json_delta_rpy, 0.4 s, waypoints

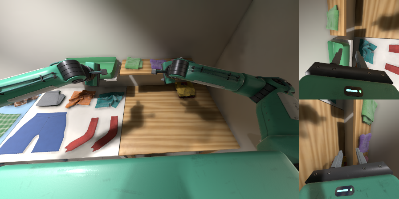R 640 -109 395, 71 18 -69, 66 17 73, 43. L 620 243 417, 72 -17 -68, -66 16 -74, 43. Base. Head -3 52. Camera 132 -3 795, 62 -3 -79, -5 -100 0

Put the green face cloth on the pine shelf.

{"right": {"position": {"x": -44.6, "y": 15.1, "z": -48.7}, "rotation": {"roll": -0.5, "pitch": 2.4, "yaw": -0.9}, "grip": 0.55}, "left": {"position": {"x": -44.9, "y": 0.0, "z": -49.0}, "rotation": {"roll": 0.7, "pitch": 2.3, "yaw": 0.5}, "grip": 0.55}}
